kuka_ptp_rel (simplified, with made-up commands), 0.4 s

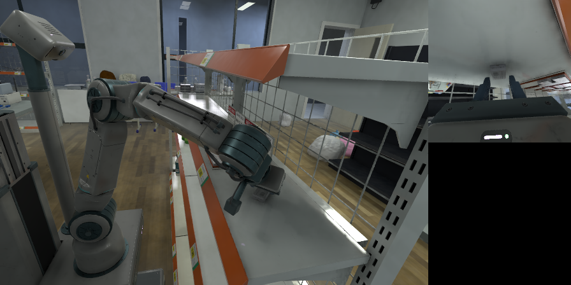R joints -3 12 -48 93 54 83 81, 524 -158 985, 49 51 -71, -71 70 0, 42. Torso joints 257. Base. Camera 290 -560 1280, 22 90 -38, 98 -21 5

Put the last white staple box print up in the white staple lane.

PTP_REL {A1 0.11, A2 0.26, A3 0.24, A4 1.50, A5 0.36, A6 -1.07, A7 -1.32}
